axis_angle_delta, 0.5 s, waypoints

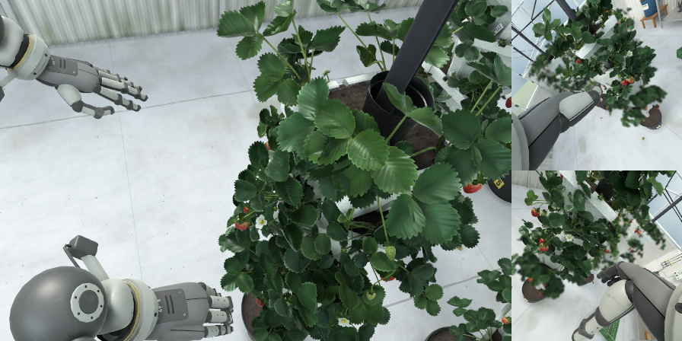R 494 58 127, 0 0 -100, 100 0 0, 81, tips 13 -10 103, 18 89 104, 3 90 105, -11 90 102, -24 88 86. L 406 407 162, 1 0 -100, -100 1 -1, 33, tips 45 -75 60, 21 -114 89, 4 -128 85, -15 -122 82, -32 -102 73. Camera 504 -72 644, 23 52 -82, 95 -29 9

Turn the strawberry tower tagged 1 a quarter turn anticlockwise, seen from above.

right position: 0.0 -5.4 0.0
left position: 8.2 2.0 -1.1; rotation: -0.14 -0.56 -0.81 11.8; gripper: 3.5; thumb: 0.1 -0.1 -0.2; index: 0.1 -0.7 -0.8; middle: 0.0 0.0 0.0; ring: 0.0 0.1 0.0; little: -0.1 -0.2 -0.2
